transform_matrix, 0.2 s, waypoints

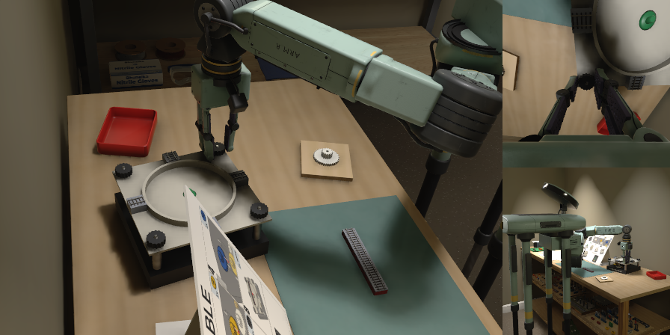R 695 9 106, 0 0 -100, 99 16 0, 29. Base. Camera 883 787 703, -24 -74 -63, -97 25 7
matrix: -0.160 0.987 0.000 0.695 0.987 0.160 0.000 0.009 0.000 0.000 -1.000 0.106; gripper: 0.029
base: 0.000 0.000 0.000

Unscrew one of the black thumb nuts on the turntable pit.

matrix: 0.247 0.969 0.000 0.695 0.969 -0.247 0.000 0.009 0.000 0.000 -1.000 0.107; gripper: 0.033
base: 0.000 0.000 0.001
